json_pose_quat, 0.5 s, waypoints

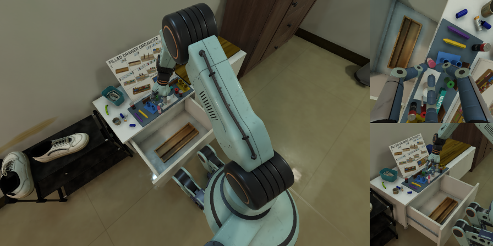R 541 -63 354, 3 30 -95, 99 -11 0, 21, tips 0 -18 147, 16 9 146, -16 9 146. Base. Camera 71 167 1051, 34 -32 -89, -68 -73 0
{"arm": {"position": [0.541, -0.063, 0.354], "rotation": [0.101, -0.738, -0.658, -0.111], "gripper": 0.021, "thumb": [0.000, -0.018, 0.147], "index": [0.016, 0.009, 0.146], "middle": [-0.016, 0.009, 0.146]}, "base": [0.000, 0.000, 0.000]}

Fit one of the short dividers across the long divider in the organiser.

{"arm": {"position": [0.671, -0.075, 0.339], "rotation": [0.057, -0.703, -0.706, -0.064], "gripper": 0.020, "thumb": [0.000, -0.018, 0.146], "middle": [-0.015, 0.009, 0.146]}}
